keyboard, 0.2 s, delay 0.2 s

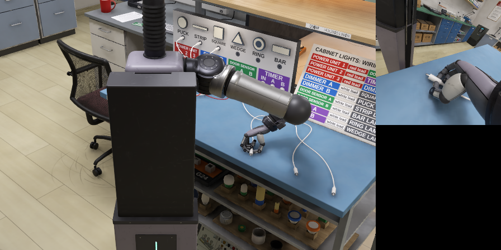R 239 947 1348, -11 89 -44, -97 0 25, 0, tips 15 29 89, 16 47 90, 6 37 59, -8 34 53. Base. Camera 1796, 1 52 85, 100 -1 0

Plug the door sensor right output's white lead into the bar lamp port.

> d13 r15 w19 q2 x1 thumb 0 -2 1 index -1 3 1 middle 0 0 -2 ring 0 0 -1
